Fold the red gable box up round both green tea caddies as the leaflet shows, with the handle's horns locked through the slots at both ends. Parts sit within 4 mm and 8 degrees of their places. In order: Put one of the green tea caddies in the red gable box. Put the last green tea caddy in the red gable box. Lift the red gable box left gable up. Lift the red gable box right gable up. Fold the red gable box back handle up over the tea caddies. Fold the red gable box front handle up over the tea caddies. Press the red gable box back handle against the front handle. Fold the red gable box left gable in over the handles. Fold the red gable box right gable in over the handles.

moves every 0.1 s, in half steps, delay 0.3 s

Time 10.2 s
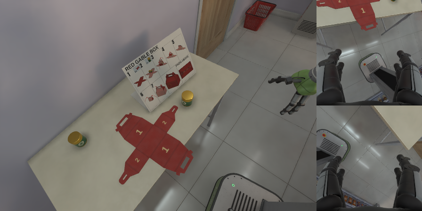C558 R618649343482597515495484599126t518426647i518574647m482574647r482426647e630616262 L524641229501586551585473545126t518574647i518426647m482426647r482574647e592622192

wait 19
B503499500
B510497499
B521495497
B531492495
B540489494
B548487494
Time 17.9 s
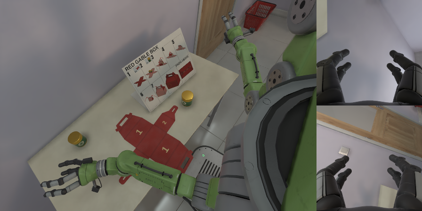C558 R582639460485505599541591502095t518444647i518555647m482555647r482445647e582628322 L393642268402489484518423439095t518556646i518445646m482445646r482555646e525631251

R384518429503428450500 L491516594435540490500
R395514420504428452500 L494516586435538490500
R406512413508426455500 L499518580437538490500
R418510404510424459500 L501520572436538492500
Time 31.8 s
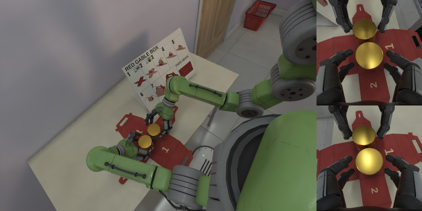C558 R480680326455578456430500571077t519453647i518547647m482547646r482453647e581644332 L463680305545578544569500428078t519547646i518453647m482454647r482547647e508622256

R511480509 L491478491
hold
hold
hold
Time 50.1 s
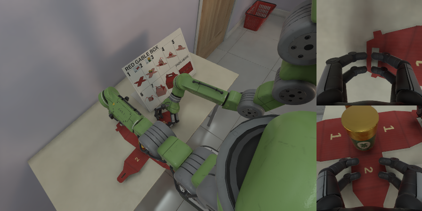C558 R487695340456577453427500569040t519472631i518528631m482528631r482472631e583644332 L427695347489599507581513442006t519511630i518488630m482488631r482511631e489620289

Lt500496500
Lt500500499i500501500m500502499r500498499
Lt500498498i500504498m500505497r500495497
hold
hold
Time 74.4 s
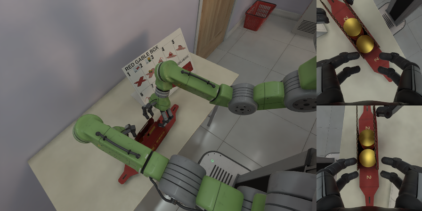C558 R480666329473588462419500558052t518466634i518534633m482534634r482466633e569631330 L457664301533594510528500404040t519528630i518472631m482472631r482528631e505607259

R504500500
hold
Li500501500
hold
Ri500497497m500498497r500503497 L502496500
R502498498i500492497m500492497r500508497 L498488504
R504496498i500488498m500489498r500512498 L491476507
R506496497i500489499m500489499r500511499 L491472507504494498500
Ri500499500 L494472503510486499500
Rt500508498i500493496m500493496r500507496 L496470502514480497500
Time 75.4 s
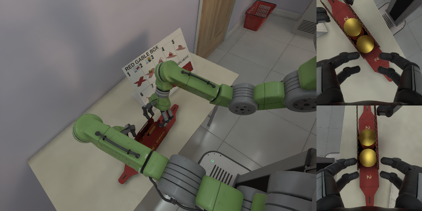C558 R481666329473588462419500558048t518467633i518531631m482531632r482469631e569631330 L457663301533594510528500404040t519528630i518472631m482472631r482528631e505607259

R502498498t500515495i500484491m500485491r500514491 L496466502518476496500
Rt500519492i500477486m500480487r500520487 L496464504520476496500
Rt500509497i500487494m500490494r500510495 L496466504518476496500
R502500500t500507498i500493501m500495501r500505502 L501470510518476496500
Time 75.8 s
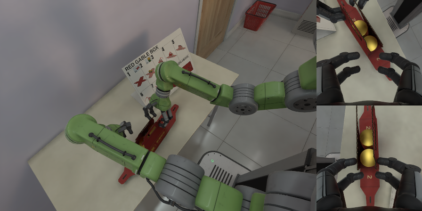C558 R481665328473588462419500558039t518468632i518524630m482520630r482480630e569631330 L454657303533593518536505407039t519528630i518472631m482472631r482528631e504604258

R502500500t500508498i500494503m500496503r500503504 L510476519520476496500
R504502500t500510496i500492501m500493500r500506501e498498500 L522486528520474496500e529530487
R502506498t500511496i500492500m500492499r500507499 L531492537518474496500
R502508498i500493500m500493499r500506499 L534498543519476494500
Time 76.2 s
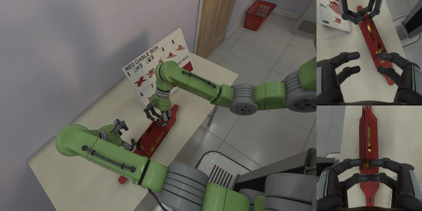C558 R481665328473588462419500558014t518480629i518510624m482507623r482494622e569631330 L453650304531588537552516416039t519528630i518472631m482472631r482528631e506603254

Rt501507498i500495501m500495499r500504500 L534498543518478496500
R502508500t501505498i500497502m500497499r500503500 L533500539518480496500
R502510500t500503499i500499501m500499500r500501500 L529498533516482497500
Rt500502500i500500501m500500501r500500501 L520500522512486497500
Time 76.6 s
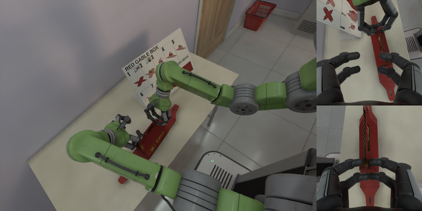C558 R481665328472588462419500558008t518484630i518508627m482506627r482494627e569631330 L459648312525581553567525430039t519528630i518472631m482472631r482528631e514608251

Rt500501500m500501500r500499501 L513500513508492499500
R500508500m500502500r500498501 L505500507
Rt500501500i500500501m500502500
Rt500501501
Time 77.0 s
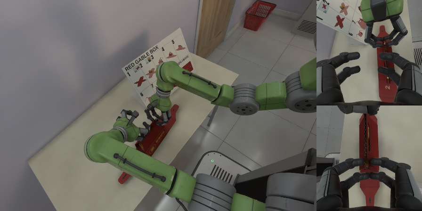C558 R481666328472588462419500558009t518484630i518509629m482507629r482493629e569631330 L464647320519574564576530443039t519528630i518472631m482472631r482528631e522613248

R502508498m500501501r500499501 L502500500
Rt500500501i500499499
Rm500501501r500499501
Rr500499500
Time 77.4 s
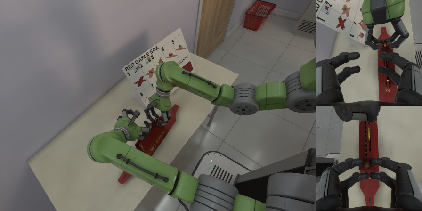C558 R481666328472588462419500558011t519483629i518511631m482509629r482492629e569631330 L465648320518573566577531444039t519528630i518472631m482472631r482528631e523613248

hold
Re504490500
L502506498
L502514498
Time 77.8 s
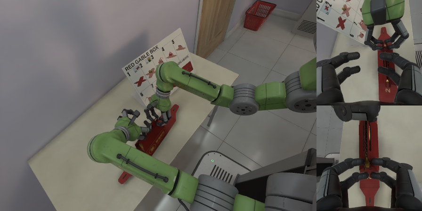C558 R481666328472588462419500558013t519482630i518512630m482509630r482491630e569631330 L465648321518573566577531444039t519528630i518472631m482472631r482528631e523613248

Re500500500 L504516498e500518500
L502506500e498516502
R504508500 L502502500e498508502
L502504500e498504502
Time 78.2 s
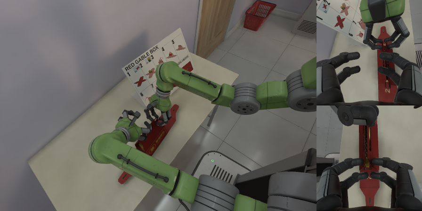C558 R481666328472588462419500558014t519482631i518512630m482509630r482490630e570630329 L465650320518573566577531444039t519528630i518472631m482472631r482528631e523613248

R504510500e500502500 Le498504500
R502512500 L502506500
R502510500
R502510498 L502508500
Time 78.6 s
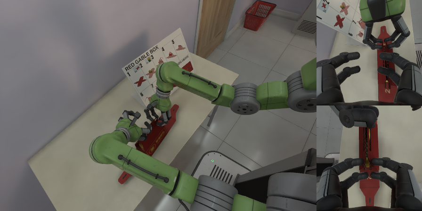C558 R481666328472588462419500558014t519482631i518512630m482509630r482490630e570630330 L465650320518573566577531444039t519528630i518472631m482472631r482527630e523615248

L502508500
R502508498 L502510500r500502501
hold
Lr500504502
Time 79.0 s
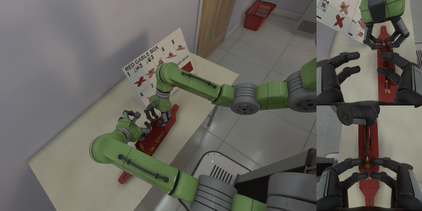C558 R481668328472588462419500558014t519482630i518513630m482509630r482490630e570630330 L465650321518573566577531444039t519528630i518472631m482472631r482526630e523615248

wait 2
R504510500t500504499i500491496m500495497r500505497 Lr500505503
R504512500t500509496i500483490m500487491r500513491
R504512500t500515492i500476483m500480485r500520485 L502510498r500506503
R504510500t500514493i500476483m500481486r500519486
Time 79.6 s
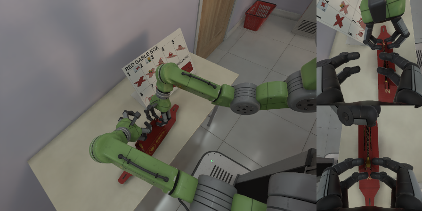C558 R481668328472588462419500558014t519483630i518513630m482509630r482490630e570630330 L465651321518573566577531444039t519528630i518472631m482472631r482526629e523615248

Rt500513494i500479486m500479487r500521487 Lr500505502
Rm500479486 L504504498500500500500
Rt500514493i500479485m500478485r500522485
Ri500478484m500477483r500522484
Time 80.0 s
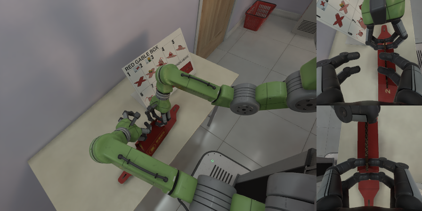C558 R481670328473588462419500558000t519489628i518505627m482505627r482495627e570630329 L464651321518573566577531444039t519528630i518472631m482472631r482528631e523615248

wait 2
R502504498 L504508498
L504510498
R504508498 L504512498
R504510496 L504516498r500504501
R504514496t499514491i501478482 L502520498
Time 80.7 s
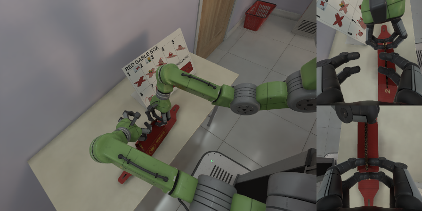C558 R481669328472588462419500558000t519489630i518504629m482505629r482495629e570630329 L465651321518573565577531444039t519528630i518472631m482472631r482528631e523615248

R502514498 L502522498
R500514500 L502520500r500504502
R500510500 L502516500
R502506498 L502512498
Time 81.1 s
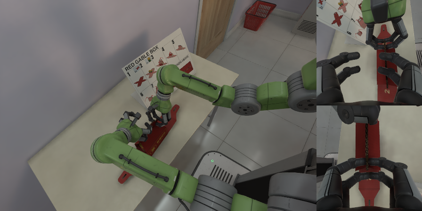C558 R481670328472588462419500558000t519489630i518504629m482505629r482495629e570631329 L465652321518574565577530444039t519528630i518472631m482472631r482528630e523616248

L502510498
R502502498 Lr500503502
Lr500502502
hold
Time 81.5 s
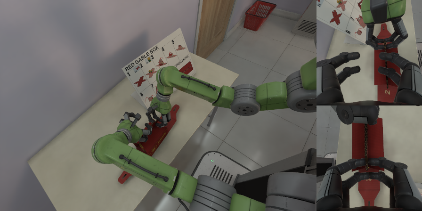C558 R481672328473588462419500559000t518489630i518504629m482505629r482495629e571631329 L465655321518574565577530444039t519528630i518472631m482472631r482529630e523616248

hold
hold
hold
R502500498 L504506498r500501502
Rt501514492i501478481 L504504498
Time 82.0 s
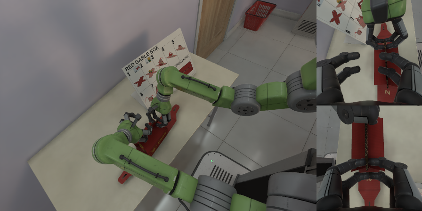C558 R481672328473588462419500559000t518489630i518504629m482505629r482495629e571631329 L465655321518574565577530444039t519528630i518472631m482472631r482529631e523616248

R502502498 L502502498
L502500500
R502504498 L502496500r500501501
L502492500
R502506498 L502484498r500500499
L502476498r500499498
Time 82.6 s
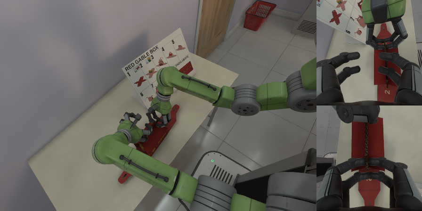C558 R481672328472588462419500558000t519489630i518504629m482505629r482495629e571631329 L465655320518574565577530444039t519528630i518472631m482472631r482529632e523616248

L502476500
Ri501477480 L502480500
hold
hold
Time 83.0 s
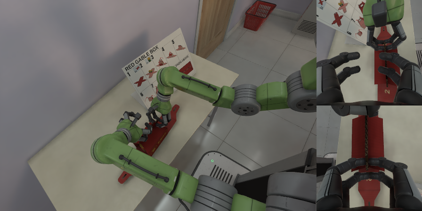C558 R481672328472588462419500558000t519489630i518504629m482505629r482495629e571631329 L465652320518573566577531444039t519528630i518472631m482472631r482529631e523615248

L500498500
hold
hold
hold
R500506500 L494502483498500498500t500495500i500506500m500506499r500494500
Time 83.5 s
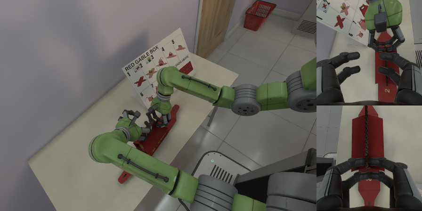C558 R481672328472588462419500558000t519489630i518504629m482505629r482495629e571631329 L465649321518573566577531444039t519528630i518472631m482472631r482528631e523614248

Re498498500 L481504462496500496500t500489500i500511500m500512499r500489500e484502497
L468508439493500493500t500489500i500512500m500512500r500488500
L457512420491500491500t500492500i500505500m500505500r500495500
Rt499513493i501477479 L454516409489502489500t500499500m500501500r500498500
L453520405487502489500t500502498i500507497m500507497r500493497
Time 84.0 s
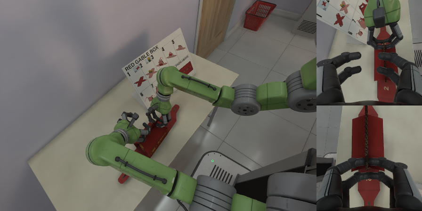C558 R481672328472588461419500558000t519489630i518504629m482505629r482495629e571631329 L463650317519574565578529444030t519523631i518477631m482477631r482524631e522614248

L452530407485500489500t500503500i500502500m500502500r500498500
L454542413487500491500t500501500i500501500m500501500r500499500
L457558420489500493500t500492497i500509495m500509495r500491495
L461570426489500493500t500498501i500499501m500500501r500500501
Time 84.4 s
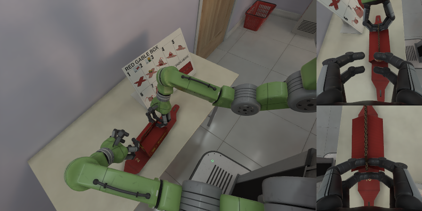C558 R481672328472588462419500558000t518489630i518504629m482505629r482495629e571631329 L454653299525576559579519442017t519517630i518484630m482483630r482517630e513611246

L464578432489500493500t500497500i500504499m500504499r500496499
L464580434488500495500t500502502i500495503m500495503r500505503
L468580439488498495500
L471580447490498497500
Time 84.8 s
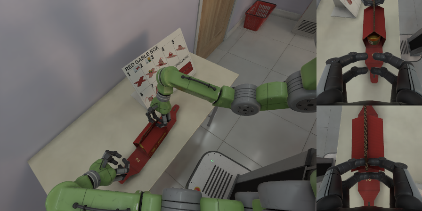C558 R481672328472588462419500558000t518489630i518504629m482505629r482495629e571631329 L444665282531579553580509441007t519513628i518490628m482490628r482510628e502611242

L479582464494500499500
L490578479496500502500
L506562505
L518540524
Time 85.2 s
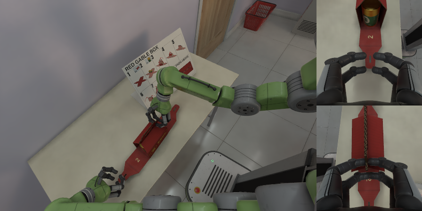C558 R481672328472588462419500558000t518489630i518504629m482505629r482495629e571631329 L437681269535580549580501440013t519515630i518486630m482486630r482514630e491614239

L527506535
L527472535e539510516
Re496506502 L525444532e537498513
Re496510500 L523424528e531484511
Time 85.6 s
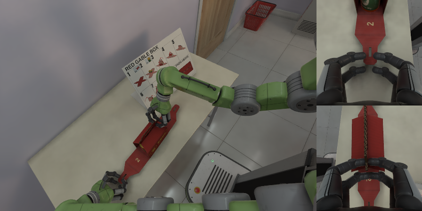C558 R481672328472588462419500558000t518489630i518504629m482505629r482495629e571631329 L437694268536580547580500440014t519515630i518486630m482485630r482515630e488619239

L525416530
L527418537
Rt500513494i501477478 L534426545
L539432552
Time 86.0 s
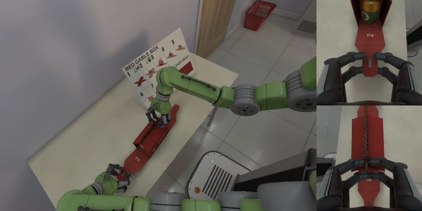C558 R481672328472588462419500558000t518489630i518504629m482505629r482495629e571632329 L442685275534581547580500441014t519515630i518485630m482485630r482515630e497619241

L545442558
L545452558
L540466550
L529478537
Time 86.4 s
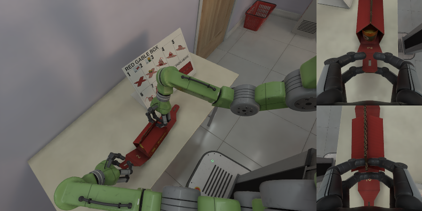C558 R481672328472588462419500558000t518489630i518504629m482505629r482495629e570632329 L449669283534582547580501441014t519515630i518485630m482485630r482515630e504613244

L516490522
hold
hold
hold
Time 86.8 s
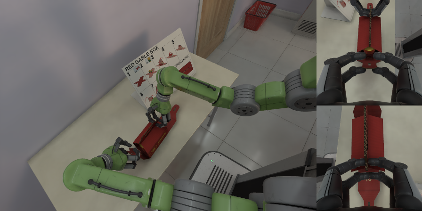C558 R481672328472588462419500558000t518489630i518504629m482505629r482495629e570632329 L456661294534581547580500441014t519515630i518485630m482485630r482515630e510610247

hold
L513494513
L524492524
L529492531
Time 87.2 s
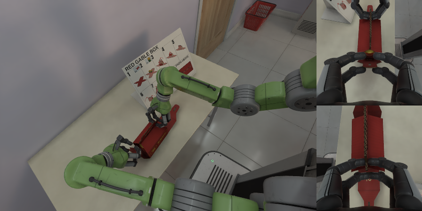C558 R481672328472588462419500558000t518489630i518504629m482505629r482495629e570632329 L457661295535581547580500440014t519515630i518485630m482485630r482515630e510610247

L525492530
L522496528
L520498524e510508505
L516498522e508508505
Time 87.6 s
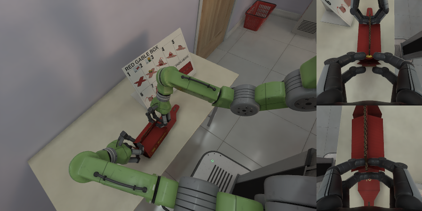C558 R481672328472588462419500558000t518489630i518504629m482505629r482495629e570632329 L461660299535581547580500440014t519515630i518485630m482485630r482515630e513610248

L516500518e508506505
L513502515e506504503
L513504513e506504503
Re500500500 L513502513e504506502
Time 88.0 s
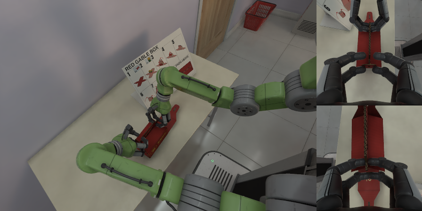C558 R481672328472588462419500558000t518489630i518504629m482505629r482495629e570632329 L464660304535581547580500440014t519515630i518485630m482485630r482515630e515611249

Rt501513495i501477477 L511502511
L507502507
hold
hold
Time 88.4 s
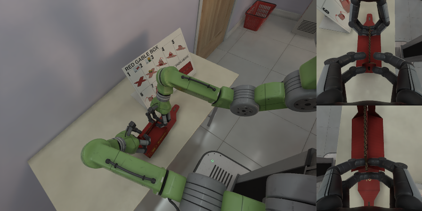C558 R481672328472588462419500558000t518489630i518504629m482505629r482495629e570632329 L467660307535581547580500440014t519515630i518485630m482485630r482515630e517612249

R502498500500500500500
Lm500499501
hold
Lr500500501
R502500498t500508497i501484487m500485491r500515491
R502504498t500501500i500497498m500497499r500503499
R502506498t500499500i500501500m500501500r500499500 L502500500
Rt500498500m500502500r500498500 Lm500499501
Rt500498500i500502500m500503499r500497499 L502500500
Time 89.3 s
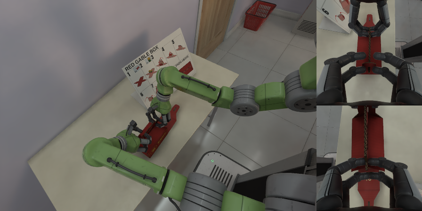C558 R481672328472588462419500558000t519489630i518504629m482505629r482495629e571632329 L467660308535581547580500440014t519515630i518485630m482485630r482515630e517612250

Rt500497500i500502500m500503499r500497499
Rt500494501i500509501m500507500r500493500 Lm500499501r500501501
Rt500494501m500507501
Rt500495501i500507501r500495501
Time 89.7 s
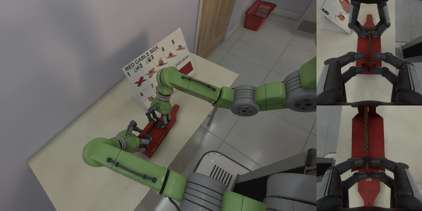C558 R481673328472588462419500558002t519487630i518506629m482508630r482492630e571633329 L467660308535581547580500440014t519515630i518485630m482485630r482515631e517612250

Rt500501500i500503501m500502501r500498501
Rt500504500
L504498498
hold
